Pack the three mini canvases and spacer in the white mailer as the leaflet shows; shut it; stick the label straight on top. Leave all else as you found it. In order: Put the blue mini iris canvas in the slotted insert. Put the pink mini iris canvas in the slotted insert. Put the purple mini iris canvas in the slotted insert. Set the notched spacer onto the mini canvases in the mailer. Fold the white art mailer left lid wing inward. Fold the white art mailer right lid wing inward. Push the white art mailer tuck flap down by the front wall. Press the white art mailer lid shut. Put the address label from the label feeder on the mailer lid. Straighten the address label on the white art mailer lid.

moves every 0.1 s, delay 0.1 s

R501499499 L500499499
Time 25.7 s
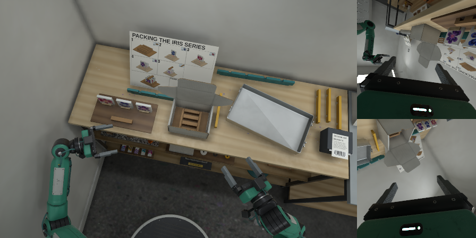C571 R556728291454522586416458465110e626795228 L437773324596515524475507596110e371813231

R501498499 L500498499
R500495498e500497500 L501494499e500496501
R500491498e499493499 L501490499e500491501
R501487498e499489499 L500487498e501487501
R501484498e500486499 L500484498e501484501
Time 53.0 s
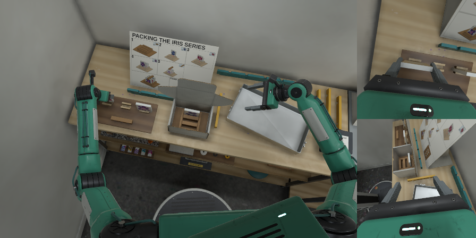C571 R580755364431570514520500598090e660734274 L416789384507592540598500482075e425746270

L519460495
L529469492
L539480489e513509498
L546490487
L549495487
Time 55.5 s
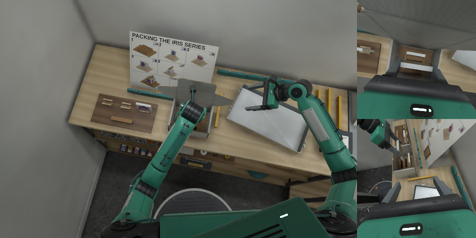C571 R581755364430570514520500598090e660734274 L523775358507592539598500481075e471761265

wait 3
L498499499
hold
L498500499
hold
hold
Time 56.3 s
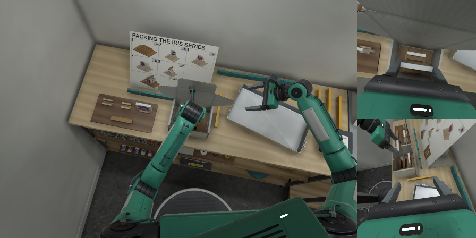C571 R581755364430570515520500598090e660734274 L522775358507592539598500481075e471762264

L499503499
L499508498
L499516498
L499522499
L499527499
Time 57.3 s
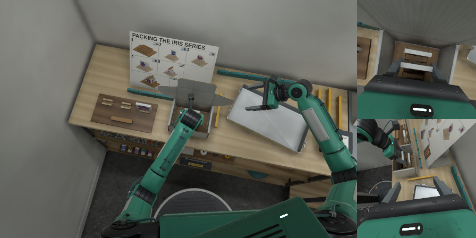C571 R581755364430570515520500598090e660734274 L522795358507592539598500481075e470764259

L499511499
L499510499
L499507499
L499503499
L499501499
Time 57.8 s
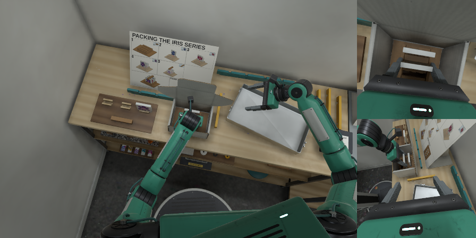C571 R581755364430570515520500598090e660734274 L522801358508592539598500481075e470764257

hold
hold
L499500499500500500513
hold
hold
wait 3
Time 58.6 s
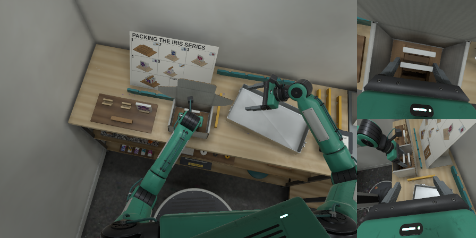C571 R581755364430570515520500598090e660734274 L522801358508592539598500481088e470764257

L499495499
L500489499
L499480499
L499469500
L493466501
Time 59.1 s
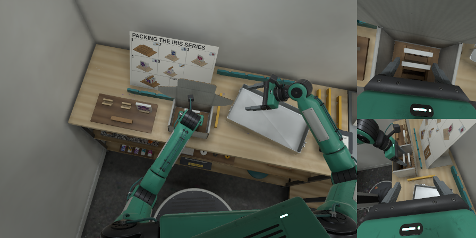C571 R581755364430570515520500598090e660734274 L522795358508592539598500481088e470764258

L484471503
L471481507
L460490510
L452495512
L449498513499499500500
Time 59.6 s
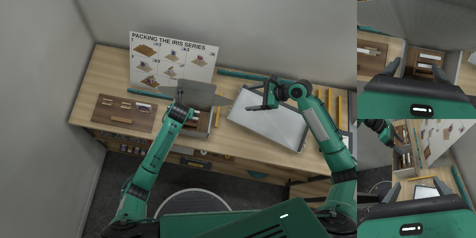C571 R581755364430570514520500598090e660734274 L508784362508592539598500481088e463762261

L449499513
L450500513
L450501513
L452502512499500501500
L456505510
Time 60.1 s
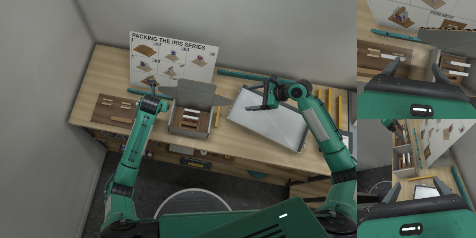C571 R581755364430570515520500598090e660734274 L480784369507592538598500481088e448759262

L463510509
L472511506500499500500
L482508503
L489505501
L496502500
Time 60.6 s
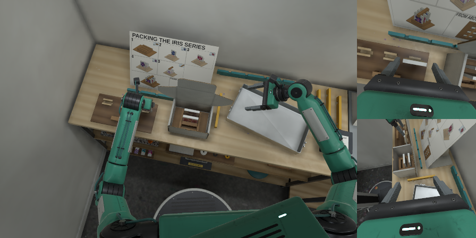C571 R580755364431570515520500598090e660734274 L464789373507592538598500482088e440757263

hold
hold
hold
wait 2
L501499499
hold
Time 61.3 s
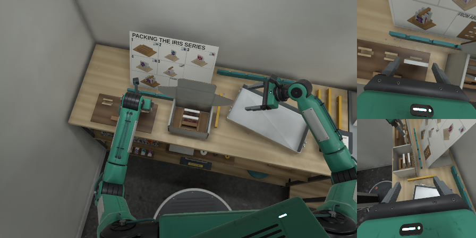C571 R581755364431570515520500598090e660734274 L464789373507592538598500482088e440757263

hold
hold
L500502500
L500507500500501500500
L500512500
L500516500
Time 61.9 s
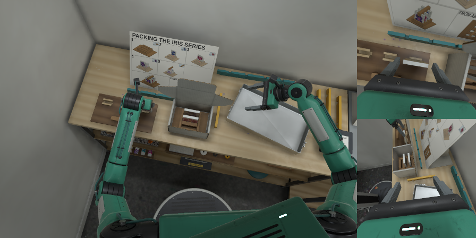C571 R581755364431570515520500598090e660734274 L464792374507592537598500481088e440757263

L500518500
L500517500
L500512499
L500507498
L499503499
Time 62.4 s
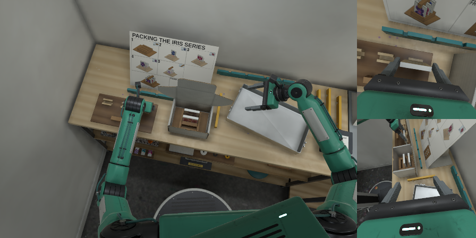C571 R581755364431570515520500598090e660734274 L464800374507592537598500481088e442758262

hold
hold
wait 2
L500499499500500500496
hold
hold
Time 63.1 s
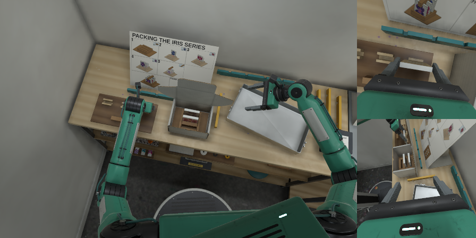C571 R581755364431570515520500598090e660734274 L464801374507593537598500481084e442758262

L499499499500500500496
hold
L500499499500500500496
L500499499
L500499499501500500496
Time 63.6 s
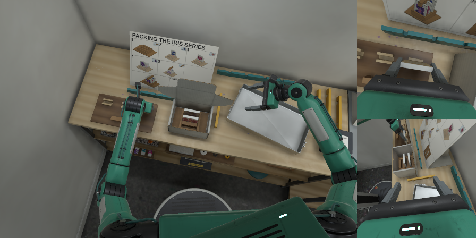C571 R581755364431570515520500598090e660734274 L464801374507593537598500481076e442758262

hold
L499499499500500500496
hold
L500495499
L500489499
L499479499
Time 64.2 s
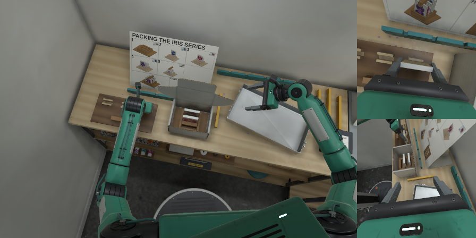C571 R581755364431570514520500598090e660734274 L464800374507592538598500481075e442758262

L500469499
L503460498
L507457496
L515460493
L525467489
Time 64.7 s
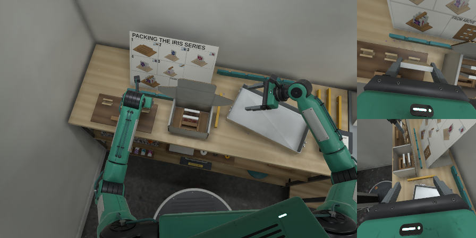C571 R580755364431570514520500598090e660734274 L466783373507592538598501481075e440756264

L534479484
L541488480
L545494479
L546497479
L546498478
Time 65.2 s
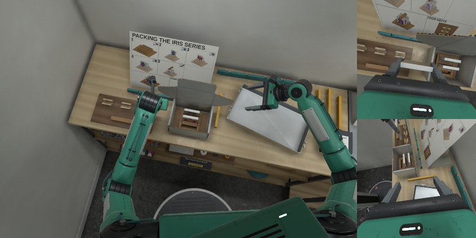C571 R581755364430570514520500598090e660734274 L485772365507592538598501481075e448758265

L545498478
L544499479
L541501480
L536504482
L530506485
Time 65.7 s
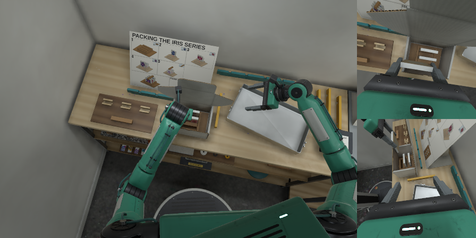C571 R581755364430570514520500598090e660734274 L511772354507592538598501481075e462762262

L520506490
L510504494
L504502497
hold
hold
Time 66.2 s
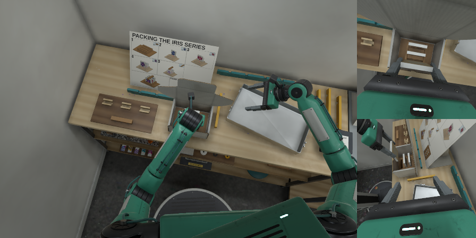C571 R581755364430570515520500598090e660734274 L521775350507592538598501481075e467763260

hold
hold
hold
L498499499
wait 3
L499503499
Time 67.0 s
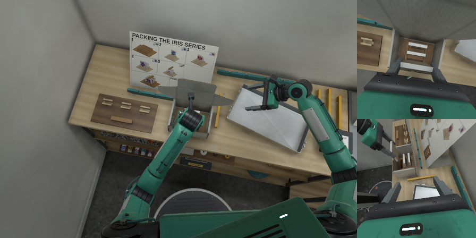C571 R581755364430570515520500598090e660734274 L521775350507592537598500481075e467763260

L499509499
L499516498
L499523498
L499527499
L498528499
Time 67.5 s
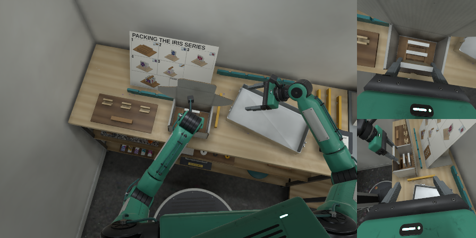C571 R581755364430570515520500598090e660734274 L521784350507593537598500481075e467764257

L498526498
L499522499
L499517499
L499514499
L499511499
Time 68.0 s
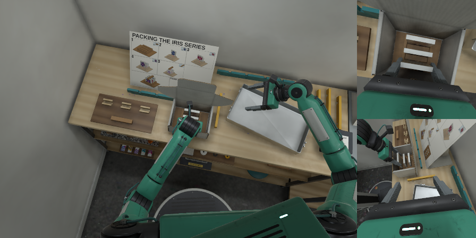C571 R581755364430570515520500598090e660734274 L521797350507592537598500481075e466765253

L499509498
L499507498
L499504499
hold
hold
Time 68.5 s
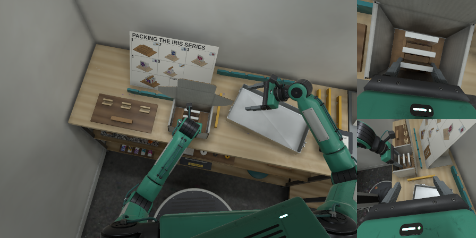C571 R581755364430570515520500598090e660734274 L521801350507592537598500481075e466766252

L499499499500500500513
hold
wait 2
L499498499
L499493499
L499485499
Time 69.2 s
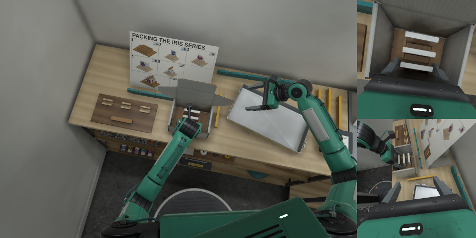C571 R581755364430570515520500598090e660734274 L521801350507593537598500481088e466766252

L500474500
L498467500500499500500
L491467501500495500500
L482471502500490500500
L469481503499484499500
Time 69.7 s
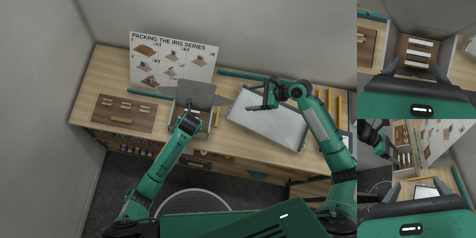C571 R581755364430570515520500598090e660734274 L519788350506592538599500484088e466765255

L457491505499478499500
L450497505500475500500
L449499505500474500500
L449500505499473500500
L449500505499473501500e497498504
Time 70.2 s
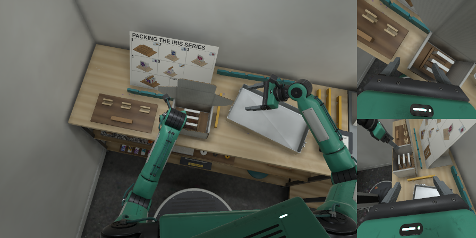C571 R581755364430570515520500598090e660734274 L496782353492593536597499525088e465765253

L448499505500473501500e496498506
L448499505500473500500e497498507
L449500504499473500500
L449500504499473500500
L452502504500474500500
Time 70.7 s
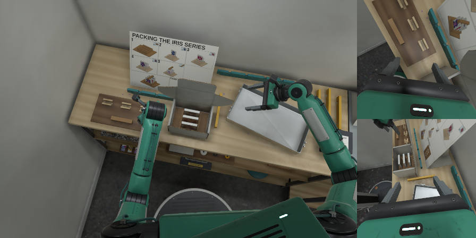C571 R581755364430570515520500598090e660734274 L468783355476594525571499570088e464764255

L456506503500475500500
L462514502500478501500
L469523502500482501500
L476529501500485500500
L480530500500488500500
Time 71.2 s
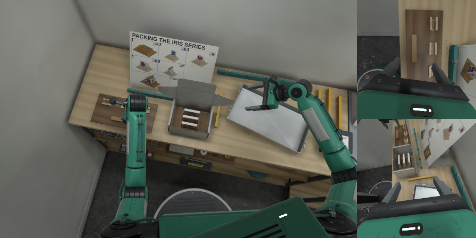C571 R581755364431570515520500598090e660734274 L445789357468594512534500594088e464763260

L486524500500491500500
L492515500500494500500
L496506499
hold
hold
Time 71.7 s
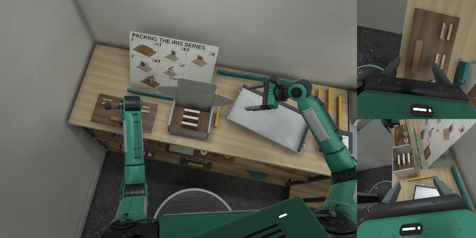C571 R581755364431570515520500598090e660734274 L439801358466594506519501598088e464762262

hold
L500500500
Le496499502
hold
hold
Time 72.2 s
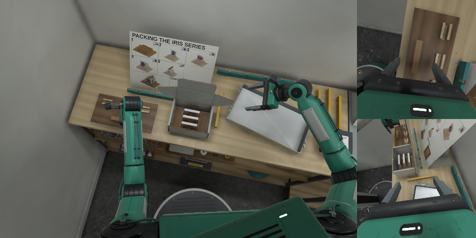C571 R581755364430570514520500598090e660734274 L439801358466594506519500598088e463762262

L499502498500500500496
L499507498
L499512499500500500496
L498515499
L499515499500500500496
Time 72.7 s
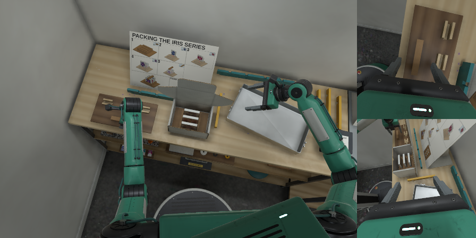C571 R581755364430570515520500598090e660734274 L438805358466594506519501598081e463762261

L499514499
L500510499501500500496
L500506499
L500502499500500500496
hold
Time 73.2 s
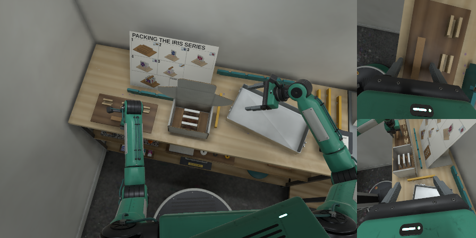C571 R581755364430570515520500598090e660734274 L438811358466594506519500598069e464763260

L499499499500500500496
hold
L499499499500500500496
hold
L500499499501500499496
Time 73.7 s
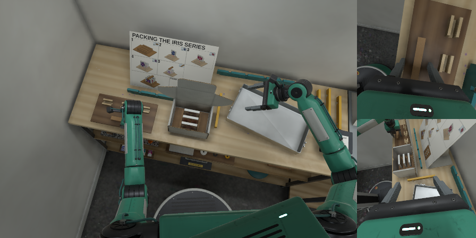C571 R581755364430570515520500598090e660734274 L438811358466594506519501598061e463763261

hold
L500500499500500500496
hold
L499499500500500500494
hold
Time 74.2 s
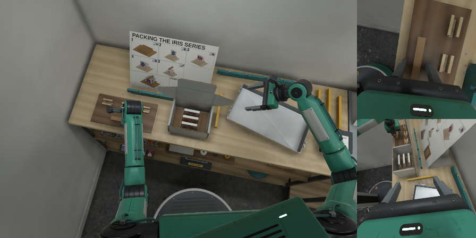C571 R581755364430570515520500598090e660734274 L438811358466594506519500598047e464763260

L499499499500500500494
hold
L500499499500500500494
hold
L500499499500500500494
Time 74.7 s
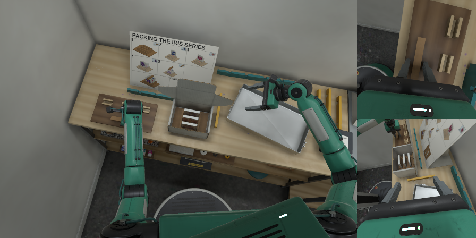C571 R581755364430570515520500598090e660734274 L438811358466594506519500598035e463763261

hold
L499499499500500500494
hold
L499500499500500500494
L500500499
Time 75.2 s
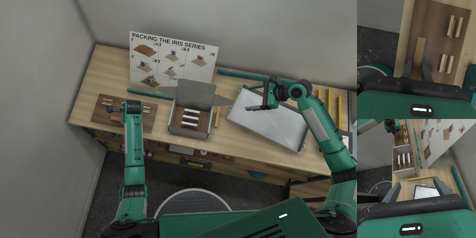C571 R581755364430570515520500598090e660734274 L438811358466594506519501598019e464763261

L500499499501500500494
hold
L499499499500500500494
L499495499
L501488499500501500500
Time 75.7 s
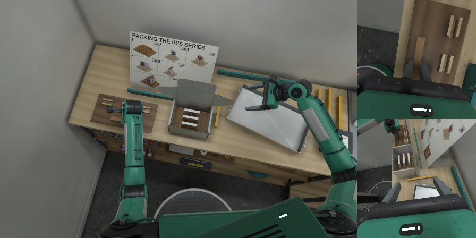C571 R581755364430570515520500598090e660734274 L438811358466594506519500598019e464763260

L505479499500503500500
L509471499500506500500
L515463499500510500500
L521459498499513500500
L526459498499515499500e498499503
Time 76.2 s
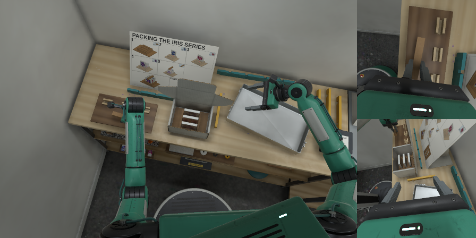C571 R581755364430570514520500598090e660734274 L444795358467594511531500595019e464763260

L529463498500517499500e497499503
L534473498500520500500
L539484498500523500500
L545493497499525500500
L548499496499525500500
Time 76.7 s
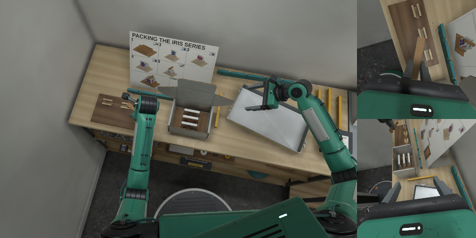C571 R581755364430570514520500598090e660735274 L463780357473594522565500576019e464763259

L549501496500526499500
L549501497500527499500
L549501497500526499500e501499501
L549501496500526499500
L549500495500527499500
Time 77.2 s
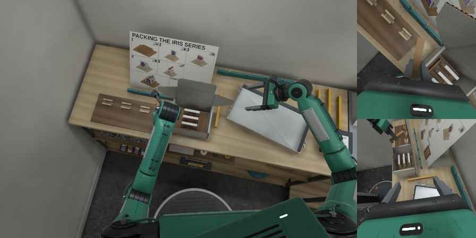C571 R581755364430570515520500598090e660734274 L491781356487594532593501536019e466764257

L549500495500526499500
L547501496500525499500
L543503496500523500500
L533507496500518500500
L521510496500512499500
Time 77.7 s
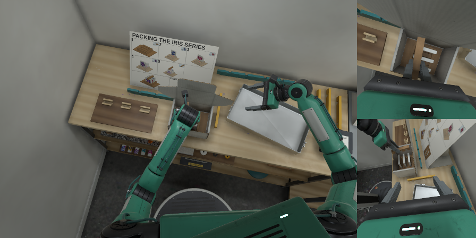C571 R581755364430570515520500598090e660734274 L517783354502594534599502489019e469763260

L509509498500506499500
L502507499
L500504499
hold
hold
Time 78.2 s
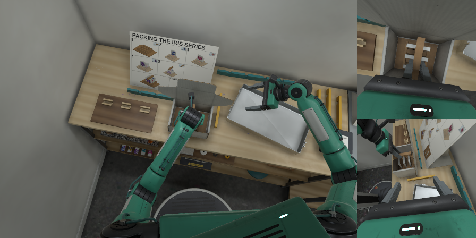C571 R581755364430570515520500598090e660734274 L522787354506594534598501481019e470763260

hold
L499502499
L499505499
L499509498
L499511498
L499512498
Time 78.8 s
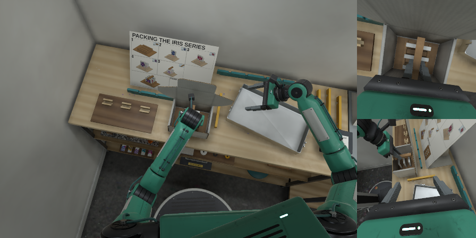C571 R581755364430570515520500598090e660734274 L522790353506594534598501481019e469763259

L499510499
L499507499
L499504499
hold
L499500499
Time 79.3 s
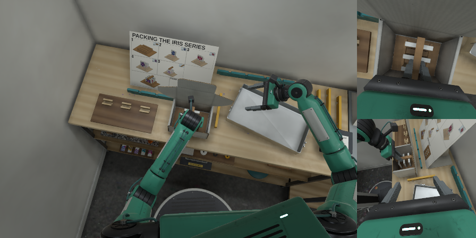C571 R581755364430570515520500598090e660734274 L522795353506594534598501481019e469764258

L499500499500501500500
hold
hold
R499499499500500499460 L499500499500500500517
R499499499500500500460
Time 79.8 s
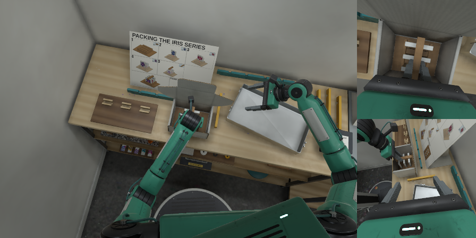C571 R581755364431571514520500598090e660734274 L522795353506594534598501481019e469764257

R499499499500500500460
R499499499500500500469
hold
hold
L499499499
L499495499
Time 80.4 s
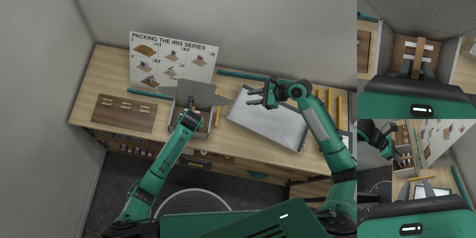C571 R581755364431570514520500598036e660734275 L522795353506594534598501481036e469764257

L499489499
L497480501500502500500
L493474502501505499500
L484472505502510498500
L476473508503516498500
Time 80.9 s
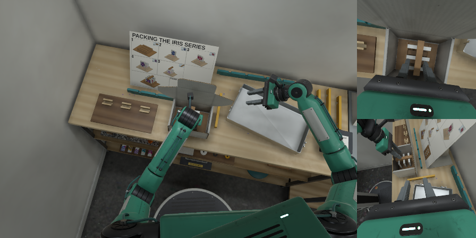C571 R581755364430570514520500598036e660734275 L520785354509593535597500475036e467763260

L469474510504522497500
L465476511504525496500
L464476512504526496500
L464476512504526496500
L465477512504526496500
